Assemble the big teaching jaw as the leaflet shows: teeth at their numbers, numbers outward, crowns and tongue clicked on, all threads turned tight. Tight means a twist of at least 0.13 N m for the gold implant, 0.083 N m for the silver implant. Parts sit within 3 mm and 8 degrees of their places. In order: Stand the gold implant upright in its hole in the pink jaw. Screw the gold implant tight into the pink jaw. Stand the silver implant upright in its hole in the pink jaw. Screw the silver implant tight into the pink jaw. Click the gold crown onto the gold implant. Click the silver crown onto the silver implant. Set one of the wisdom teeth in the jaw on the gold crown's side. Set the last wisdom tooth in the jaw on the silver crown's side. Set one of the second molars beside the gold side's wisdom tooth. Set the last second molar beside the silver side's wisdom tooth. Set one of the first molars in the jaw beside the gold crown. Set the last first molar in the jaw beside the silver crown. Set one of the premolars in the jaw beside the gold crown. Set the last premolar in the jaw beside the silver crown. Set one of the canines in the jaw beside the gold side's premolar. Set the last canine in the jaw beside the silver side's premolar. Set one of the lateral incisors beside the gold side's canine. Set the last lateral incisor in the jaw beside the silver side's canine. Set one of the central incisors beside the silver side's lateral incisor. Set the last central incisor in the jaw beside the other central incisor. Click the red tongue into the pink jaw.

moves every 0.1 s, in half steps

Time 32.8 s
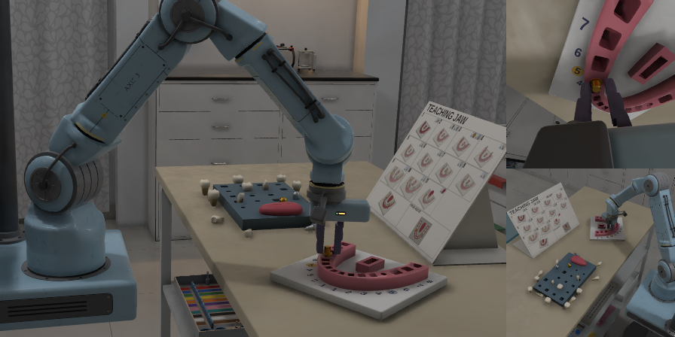C512 R536607567500600500600500501019e476501563

R500500494501404502500
R502500490501386502500
R505500493500390500500
R505502496500406500500
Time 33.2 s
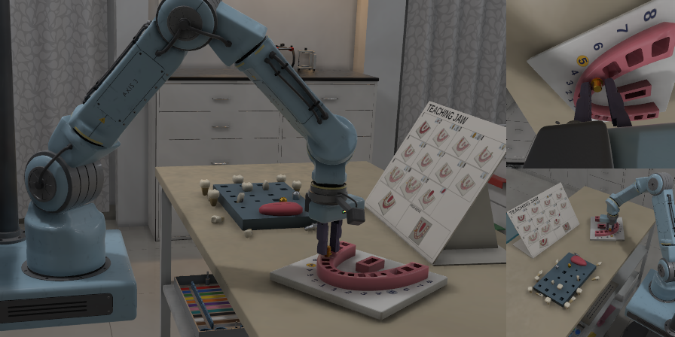C512 R537607565499600500570501571019e476503555

R505500496500428500500
R503500497500460500500
hold
R500500500500498500500
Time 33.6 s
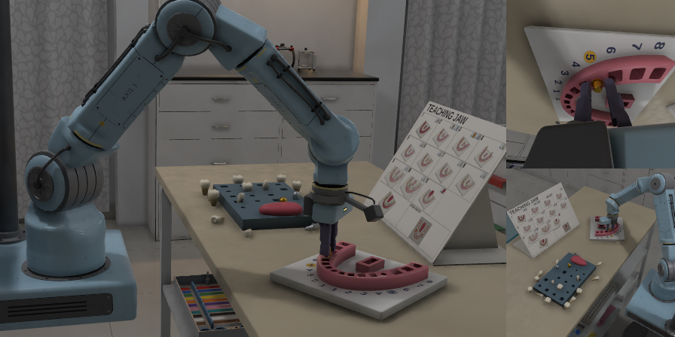C512 R537607565499600500542501591019e476505552

R500500500
hold
hold
R501500504501502502489
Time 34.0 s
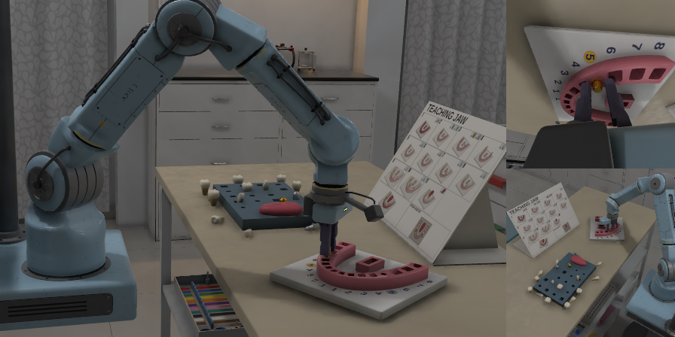C512 R537607565499600500542501591019e476505552

R504500507
hold
R501500502502504499500
R500500500499526498500
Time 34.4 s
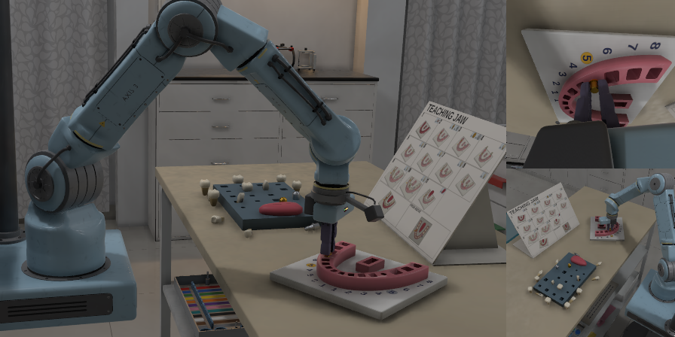C512 R538607566499600501546500589011e476505552

R498500501499554498497
R498500501500580500500
R498500504500598500500
R498500504500606500500
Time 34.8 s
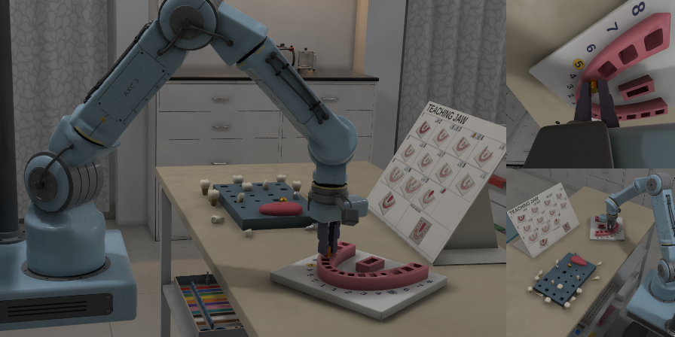C512 R537607566499600501590500544010e476503558

R498500504499606498500
R501500504499608498500
R501500504500606500500
R503500503500606500500
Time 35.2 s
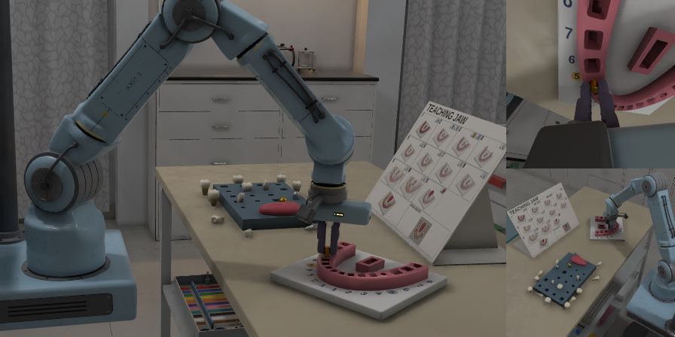C512 R537608567500600501594500465010e477501566

R503500503500606500500
R504500502498608501500
R504500502498610501500
R504500502499608498500
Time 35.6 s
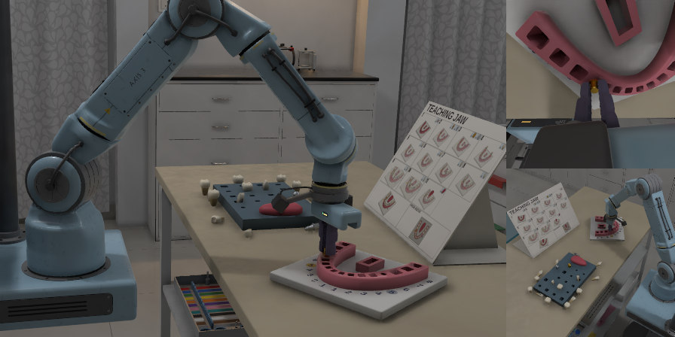C512 R537608568500600500538500408010e478501574

R506500500499606498500
R504500499498606501500e510506546
R504500499500608500500
R504500499500608500500
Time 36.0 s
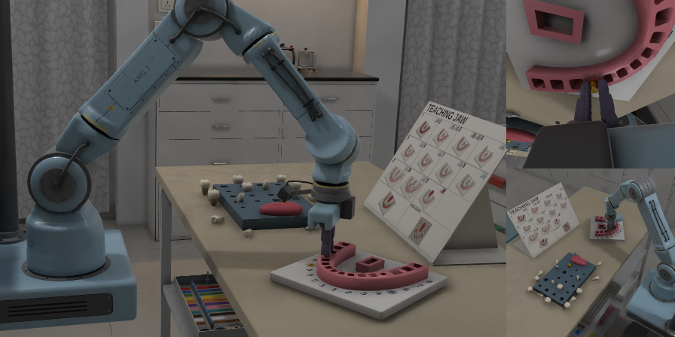C512 R538608568501600500460500408010e480502583

R503500497500608500500
R503500497500608500500
R502500496501606502500
R502500496501608502500
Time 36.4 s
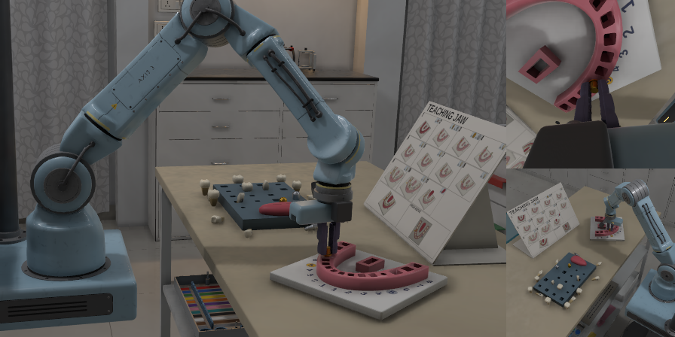C512 R539608567499600500406499467010e482504592

R500500494500608500500
R499500496500606500500
R499500496500606500500
R497500497500606500500
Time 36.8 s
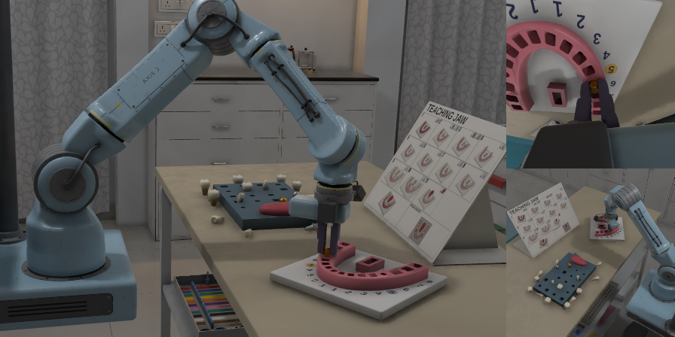C512 R539608566499600500411499546010e484508601

R497500497500606500500
R496498498500606500500
R496498498500606500500
R496498501500606500500
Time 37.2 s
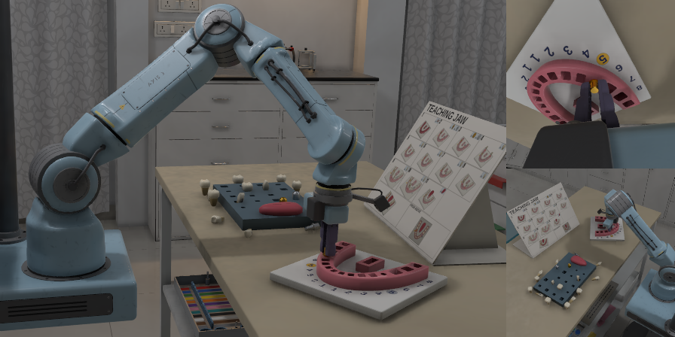C512 R538608566499600500472500596010e486514610

R496498501500606500500
R495498504500608500500
R495498504500608500500
R495498504500606500500
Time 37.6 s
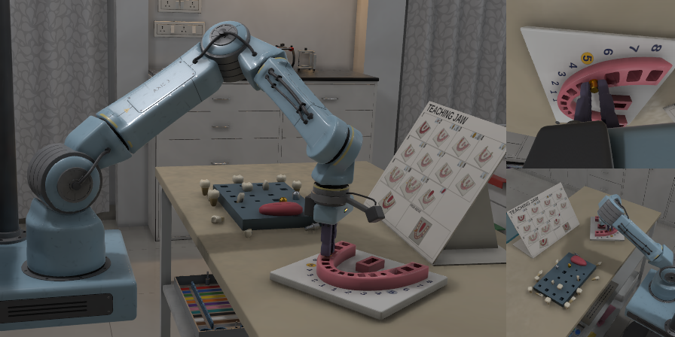C512 R537608566499600501551500586010e489522620

R497500505500604500500
R498500504499588498500
R498500504499568498500e511548535
R500498503500536500500
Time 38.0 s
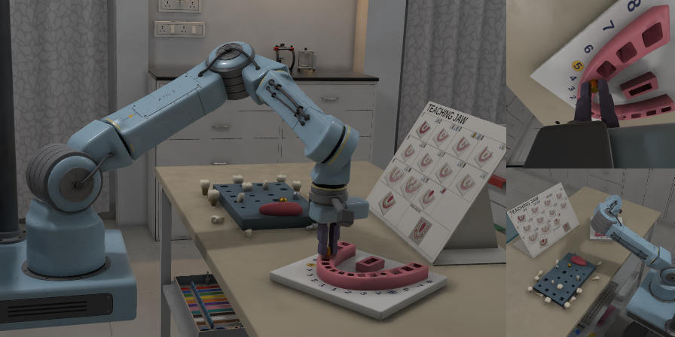C512 R537608566499600501591500542010e492532629

R501498502500512500509
R497498500
R496498498
hold
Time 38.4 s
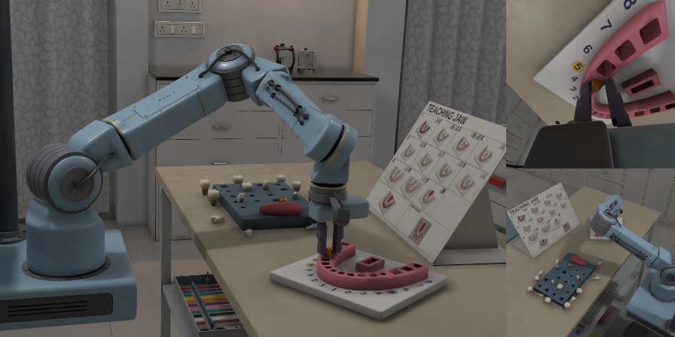C512 R536608566500600501592500540020e492533630

R499502498500494500500
R499502498500470500500
R500500497500442500500
R503500495500414500500
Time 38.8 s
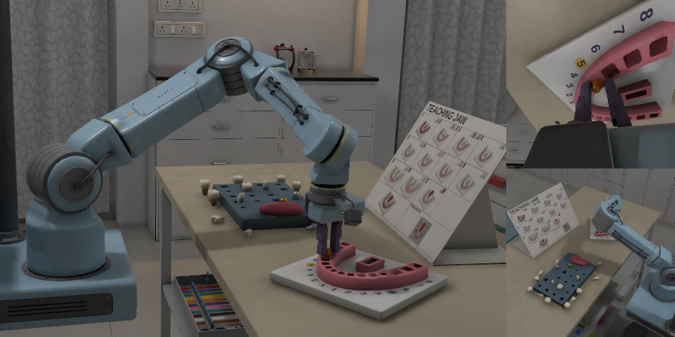C512 R537608566500600501575500566020e491530627

R506500495500396500500
R506500495500390500500
R507500496500388500500
R509500498500386500500
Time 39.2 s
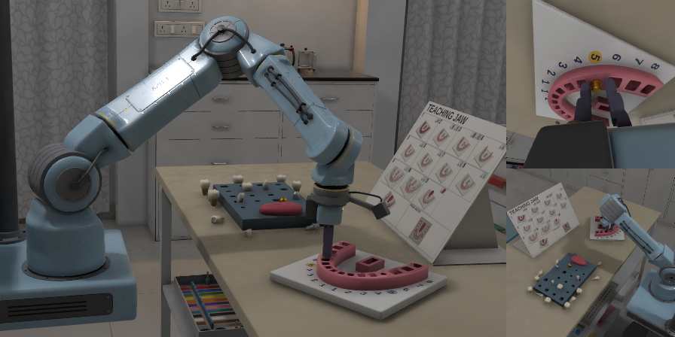C512 R538608565499600500501500600020e489520618

R508498501500386500500
R508498504500388500500
R507500505500388500500
R504500505498390501500
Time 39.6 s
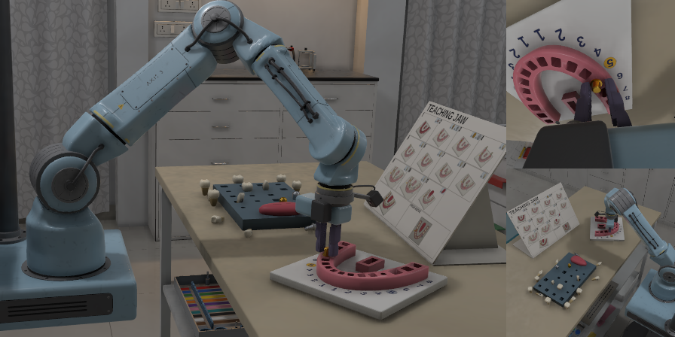C512 R540608566499600500425500566020e486512607

R502500506498388501500
R504498507501386502500
R501498507501388502500
R499500508500388500500
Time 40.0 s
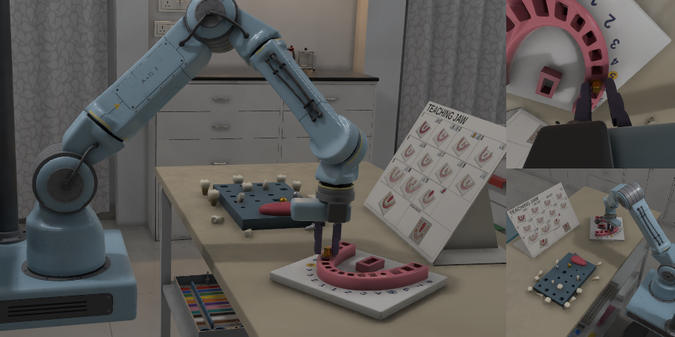C512 R540608567499600499401499486020e484507597

R498500507500388500500
R497500505500388500500
R494500505500388500500
R494500505500386500500
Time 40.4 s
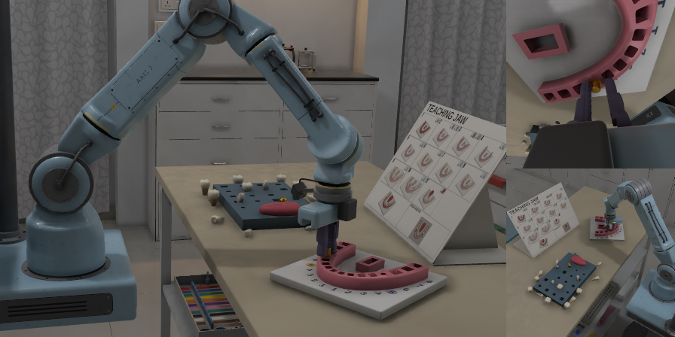C512 R539608569500600500447500415020e481503588

R493500504500388500500
R491500502500390500500
R492500499500388500500
R493500498500388500500
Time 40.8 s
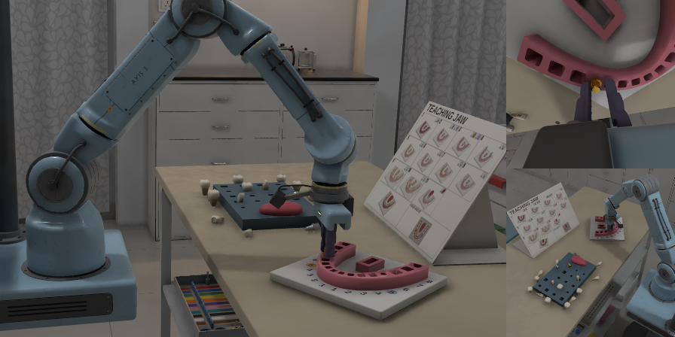C512 R537608569500600500528500404020e479501579

R492500496500388500500
R493500495500386500500
R495500494500386500500
R496502493500388500500
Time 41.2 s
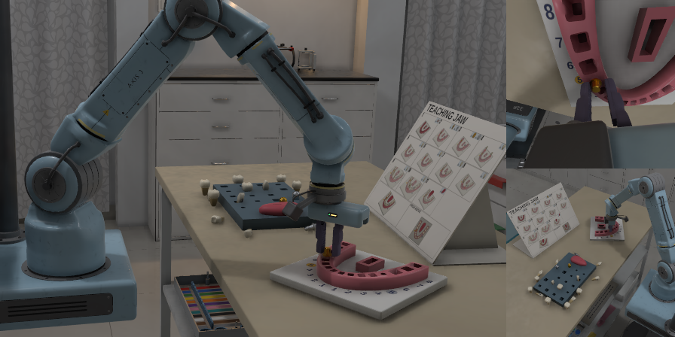C512 R536608568500600500591500459020e477501570

R498500491500386500500
R499500490500388500500
R502500493500388500500
R502500493501386502500
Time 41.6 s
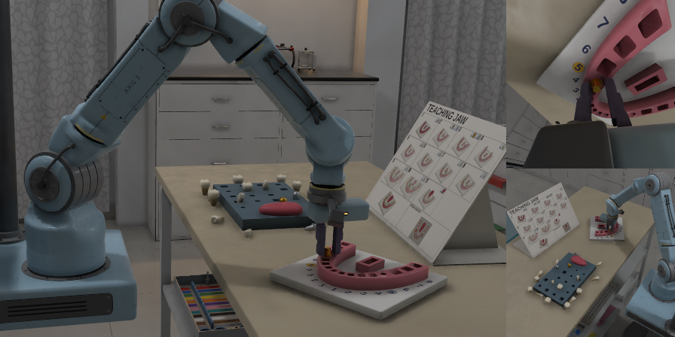C512 R536608566500600500591500542020e476502561

R505500493501390502500
R505502493500406500500
R505500496500428500500
R502500499500460500500
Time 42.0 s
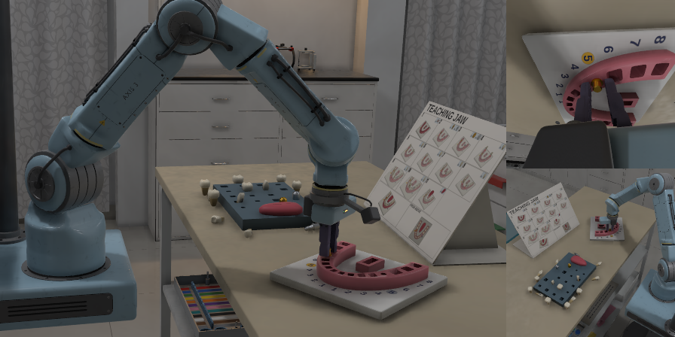C512 R537608565499600500548501588020e476504553

R500500500
hold
hold
hold
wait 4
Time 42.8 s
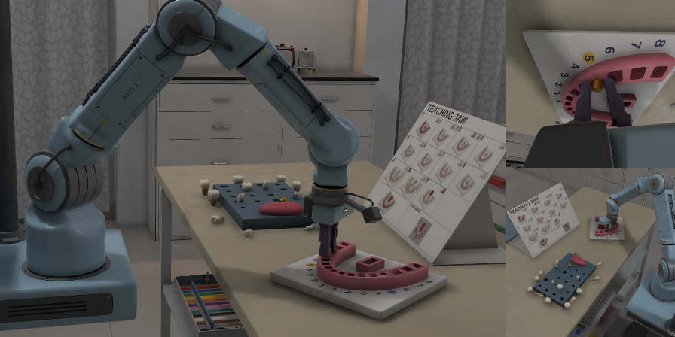C512 R537608565499600500547501588020e476505553

R503500503502500499480
R505500506
hold
R501500502500504500500
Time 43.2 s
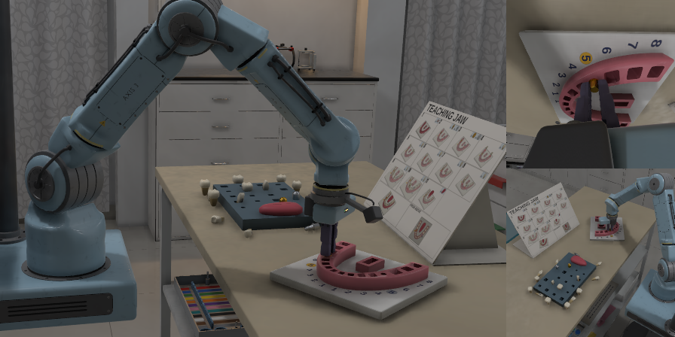C512 R538608566500600501547500588010e476505553

R498500501500526500500
R498502501500554500500e501494526
R497502503500580500500
R498502504500598500500
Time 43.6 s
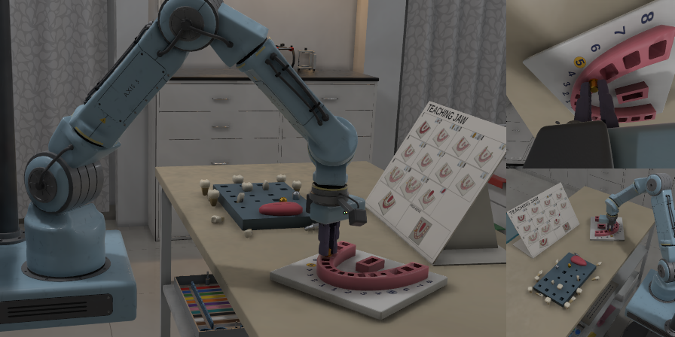C512 R537608566500600501582500558010e476503558

R498502504500606500500
R500502506500608500500
R501502504500610500500
R501502504500608500500
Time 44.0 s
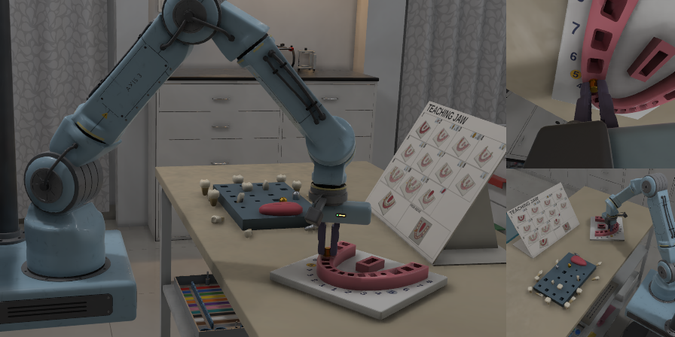C512 R537608567500600501598500479010e477502566

R501502504500606500500
R504502505500608500500
R505502503498610501500
R505502503498608501500
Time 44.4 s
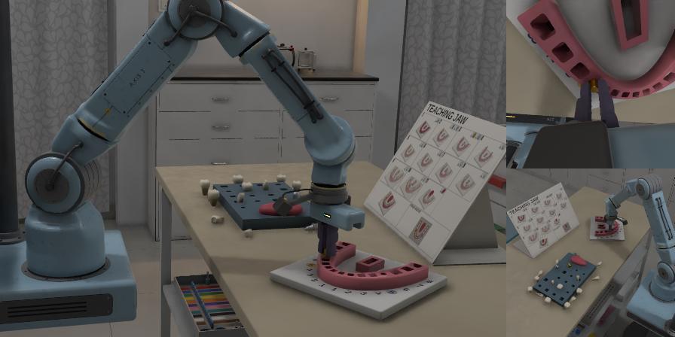C512 R537608568500600500552500415010e478501574

R506502500500608500500
R506502500500608500500
R507502499498606501500
R506502498498606501500
